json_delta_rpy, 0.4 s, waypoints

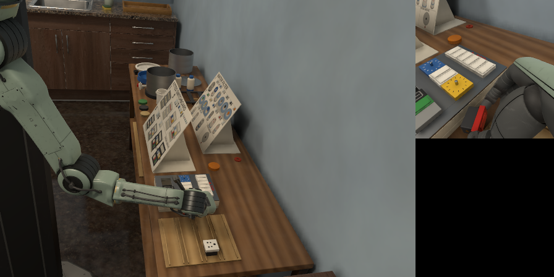R 266 509 43, -58 -8 -81, -4 100 -8, 25, tips 20 23 149, 20 81 150, 8 53 84, -13 49 75. Base. Camera 1085 -117 927, -67 55 -49, 58 81 12

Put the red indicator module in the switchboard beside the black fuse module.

{"arm": {"position": {"x": -11.8, "y": -0.1, "z": 43.8}, "rotation": {"roll": 1.1, "pitch": -11.6, "yaw": -3.5}, "grip": 0.09, "thumb": {"thumb_x": 2.0, "thumb_y": 20.4, "thumb_z": -4.0}, "index": {"index_x": 1.9, "index_y": -18.9, "index_z": -5.0}, "middle": {"middle_x": 0.0, "middle_y": 0.0, "middle_z": -5.4}, "ring": {"ring_x": 0.0, "ring_y": 1.0, "ring_z": -4.0}}, "base": {"forward": 0.1, "left": 0.0, "turn_left": 0.0}}
